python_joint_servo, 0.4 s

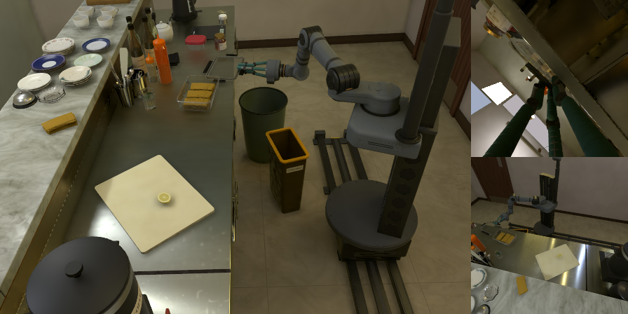R joints -8 57 73 92 90 99 72, 755 -217 796, 99 17 1, 1 -1 -100, 16. Torso joints 581. Base. Camera 23 1463 1807, 32 -68 -66, -92 -38 -5
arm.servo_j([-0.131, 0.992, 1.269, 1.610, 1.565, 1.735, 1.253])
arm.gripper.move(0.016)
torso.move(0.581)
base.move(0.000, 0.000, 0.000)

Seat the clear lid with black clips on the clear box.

arm.servo_j([-0.165, 1.123, 1.162, 1.748, 1.446, 1.781, 1.123])
arm.gripper.move(0.000)
